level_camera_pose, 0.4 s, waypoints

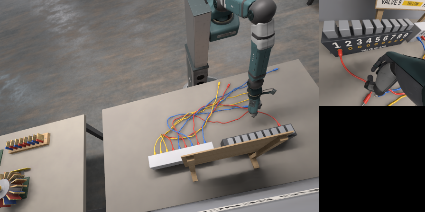R 411 1107 454, 51 86 10, -50 39 -77, 5, tips 18 32 107, 18 62 108, 6 44 74. Base. Camera 2004, -17 89 43, 98 18 0
R603777364551586510450539423005t500500500i500500500m500500500 B500500500

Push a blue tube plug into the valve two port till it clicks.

R590780372528596509480515403005i499500500m500500499
